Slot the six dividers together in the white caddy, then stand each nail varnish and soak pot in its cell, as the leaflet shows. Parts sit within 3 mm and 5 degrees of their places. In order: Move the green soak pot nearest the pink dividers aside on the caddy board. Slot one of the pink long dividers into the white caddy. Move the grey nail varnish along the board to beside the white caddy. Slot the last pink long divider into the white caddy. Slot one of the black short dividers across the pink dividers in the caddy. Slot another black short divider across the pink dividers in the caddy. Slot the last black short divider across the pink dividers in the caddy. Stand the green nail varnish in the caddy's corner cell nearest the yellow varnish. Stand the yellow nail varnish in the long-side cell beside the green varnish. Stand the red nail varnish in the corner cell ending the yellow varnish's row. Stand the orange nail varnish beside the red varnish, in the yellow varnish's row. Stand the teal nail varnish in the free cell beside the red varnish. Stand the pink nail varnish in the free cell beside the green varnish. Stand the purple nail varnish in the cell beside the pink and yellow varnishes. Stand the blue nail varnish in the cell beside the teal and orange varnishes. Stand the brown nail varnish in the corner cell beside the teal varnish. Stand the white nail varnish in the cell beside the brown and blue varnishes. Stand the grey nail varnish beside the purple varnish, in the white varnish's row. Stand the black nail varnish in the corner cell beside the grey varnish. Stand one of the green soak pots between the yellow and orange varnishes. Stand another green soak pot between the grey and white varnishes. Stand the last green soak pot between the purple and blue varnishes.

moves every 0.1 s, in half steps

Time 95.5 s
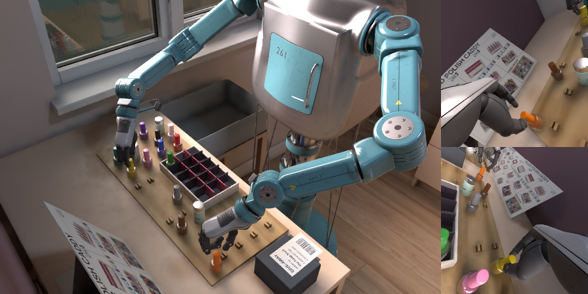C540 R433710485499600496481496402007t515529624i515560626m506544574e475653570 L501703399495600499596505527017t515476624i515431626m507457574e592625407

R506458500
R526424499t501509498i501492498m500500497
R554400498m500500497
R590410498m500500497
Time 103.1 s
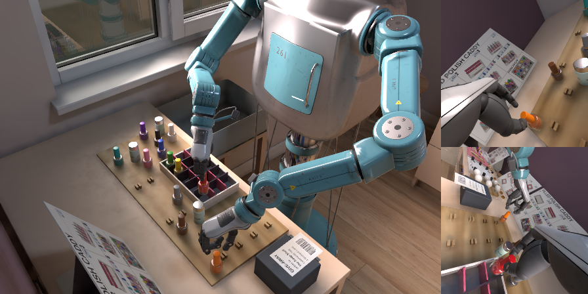C540 R492699457498600496481496402006t515531624i516559625m506544563e489664555 L501703399496600499596505527017t515476624i515431626m507457574e592625407

R502550496
R500552498e506506506
R500538500
R498520502
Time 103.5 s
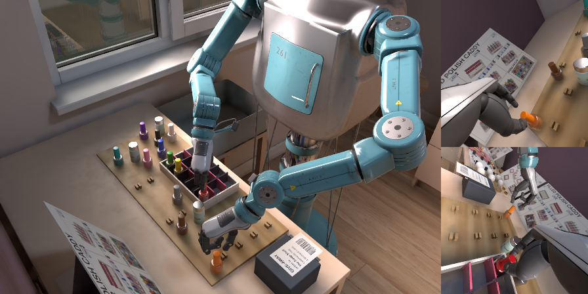C540 R492708457498600496480496402006t515531624i516559625m506544563e490665555 L501703399496600499596505527017t515476624i515431626m507457574e592625407

hold
R500502500
hold
hold
Rt501506498i501495498m500501500 L500518500t500498501i500504500e494504502
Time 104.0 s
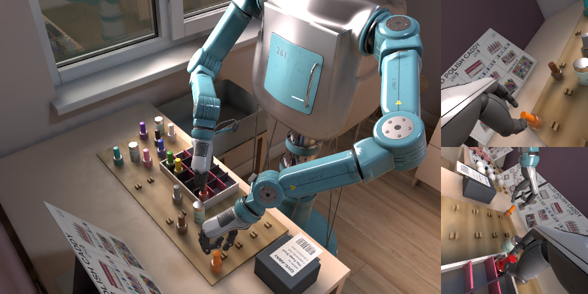C540 R492708457498600496480496402006t515531624i516559625m506544563e491666555 L501704399495600499596505527017t515476624i515431626m507457574e592625407

R500500500t500502500i500498500m500501500 L500534500t500496501i500506500e488514507
Rt500499500i500501500m500499500 L500536500t500496500i500506500e490516508
Rt500498500i500501500m500499500 L500524500500500502500t499494500i500506500
R500500500t500498500i500502500 L500512500t499494500i500506500
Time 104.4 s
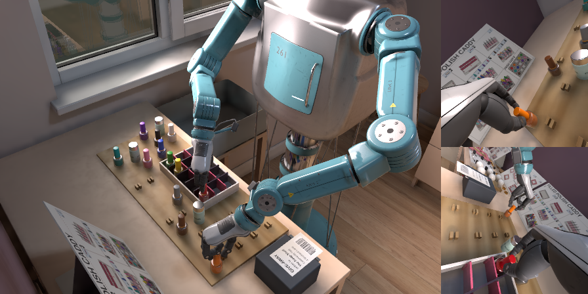C540 R492708457498600496480496402008t515529624i516561626m506544563e491665555 L501710399495600499596505527008t515471625i515438626m507457574e591628408

R500496500t500498500i499502500 Li501506500
R500480500t500495500i499507500m500500502 Lt500499499i500503499
R496464502t500496500i499507500 L500496500t501495498i501506498
R480466511t500498500m500499507 L500480502t501491497i501509497m500500497
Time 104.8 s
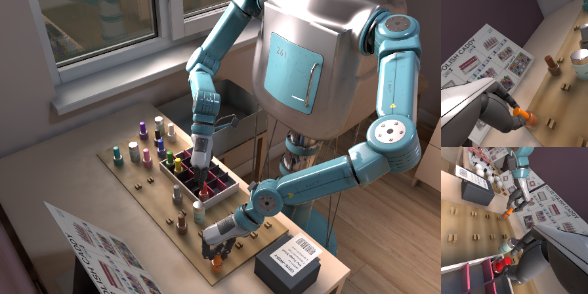C540 R491703457498600496480496402016t515525624i515567626m506544565e490665555 L501710399495600499596505527007t515470624i516441626m507457574e591628408

R459478524500502500500m500500505 L498454506
R428490541 L493418528500504500500t501491498m500500497
R402498556500504500500m500500502 L485394559500508500500m500500497
R387500565m500500502 L476402593500512498500m500500497e492458492
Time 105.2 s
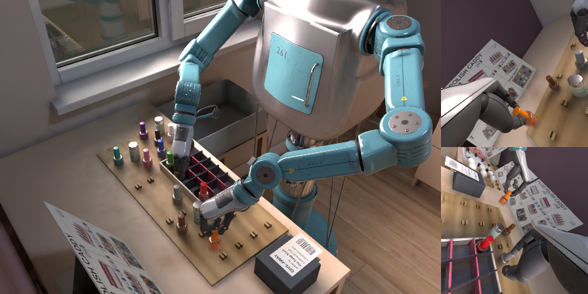C540 R475702467498600496478496402016t515525624i515569626m506543570e484661563 L499692407494600499597506524006t515469624i516441626m507456570e594622405

R385500567500504500500m500500502 L469432619500514498500e470472501
R385500565500506500500m500500502 L468464630502516500500m500500497e452494510
R385500565m500500502 L468488632502518500500e447508516
R385500565498504500500m500500502 L468498630500518500500m500500497e437514523
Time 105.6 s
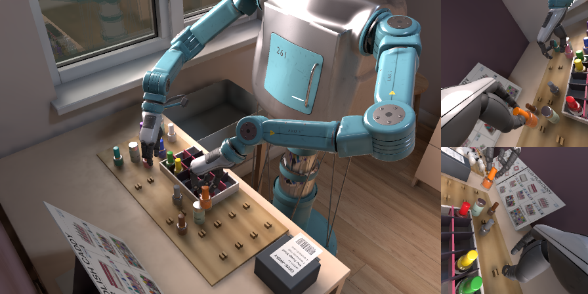C540 R450701481498600496476496403016t515525624i515569626m506543572e476655575 L493685435495600500599505512006t515469624i516441626m507456566e585619407

R385500567498504500500m500500502 L466500630500518500500e431516531
R385500567500506500500m500501502 L468502630502516500500m500500497e430518537
R389498563 L469504621502516500500e432518541
R410500552500504500500 L478524591500512500500e448526536
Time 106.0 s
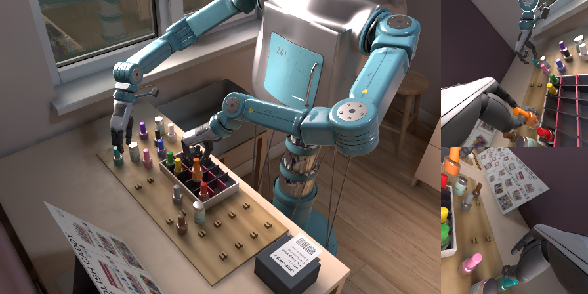C540 R427701495498600496472495404016t515525624i515569626m506544574e472648580 L486686461495600500600505500006t515469624i516441626m507456563e571623415

R434500539 L485542559500508500500m500499499e465532532
R465506522 L493552528e485534521
R486508507 L498546508e497528514
R500508500 L502532500
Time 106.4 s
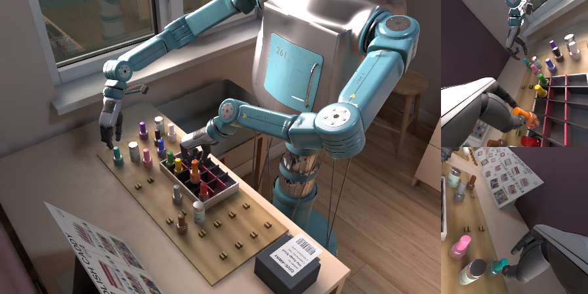C540 R420702499498600495472495404016t515525624i515569626m506544574e471647580 L485696466495600500600505498006t515469624i516441626m507455563e566629420

hold
hold
hold
hold
hold
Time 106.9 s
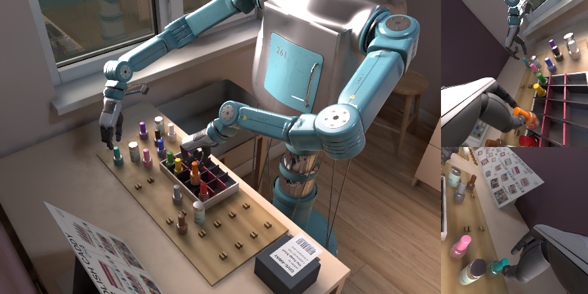C540 R420703499498600496472495404016t515525624i515569626m506544574e471647580 L485697466495600501600505498006t515469624i516441626m507455563e566630420

L500498498
hold
hold
hold
L498518498500500502500
